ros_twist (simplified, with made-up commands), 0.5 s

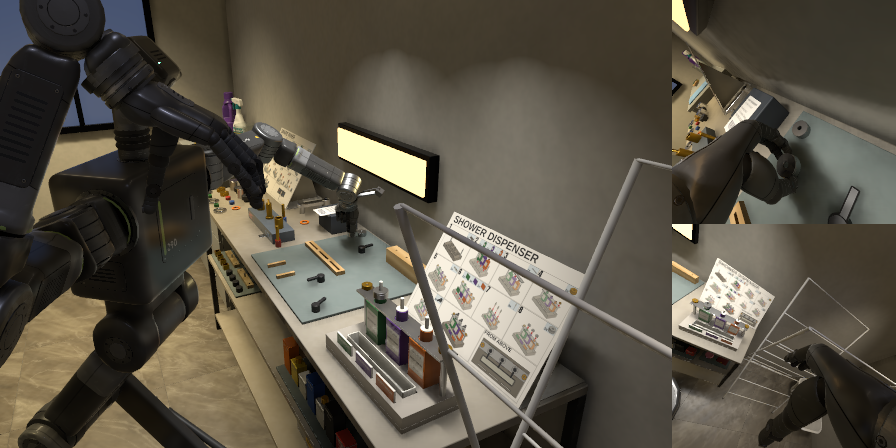R 321 -341 549, 0 0 -100, 89 45 0, 96, tips 15 -12 123, 21 106 124, 4 106 125, -13 107 122, -28 104 102. L 281 751 54, 1 0 -100, 27 -96 0, 29, tips 15 -24 124, 24 -67 125, 6 -68 125, -10 -41 57, -22 -41 51. Base. Camera 596 -845 736, -21 90 -37, 98 22 -2

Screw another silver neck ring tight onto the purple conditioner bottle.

right_twist: {linear: {x: 0.000, y: -0.001, z: 0.000}, angular: {x: 0.00, y: 0.00, z: 0.00}}
right_gripper: {position: 0.096}
right_thumb: {thumb_x: 0.000, thumb_y: 0.000, thumb_z: 0.000}
right_index: {index_x: 0.000, index_y: 0.000, index_z: 0.000}
right_middle: {middle_x: 0.000, middle_y: 0.000, middle_z: 0.000}
right_ring: {ring_x: 0.000, ring_y: 0.000, ring_z: 0.000}
right_little: {little_x: 0.000, little_y: 0.000, little_z: 0.000}
left_twist: {linear: {x: 0.068, y: -0.187, z: 0.082}, angular: {x: 0.00, y: 0.00, z: 0.12}}
left_gripper: {position: 0.014}
left_thumb: {thumb_x: 0.002, thumb_y: -0.009, thumb_z: -0.003}
left_index: {index_x: 0.000, index_y: 0.004, index_z: -0.001}
left_middle: {middle_x: 0.000, middle_y: 0.002, middle_z: -0.001}
left_ring: {ring_x: -0.002, ring_y: -0.004, ring_z: -0.003}
left_little: {little_x: 0.000, little_y: 0.000, little_z: 0.000}
cmd_vel: {linear: {x: 0.000, y: 0.000}, angular: {z: 0.000}}
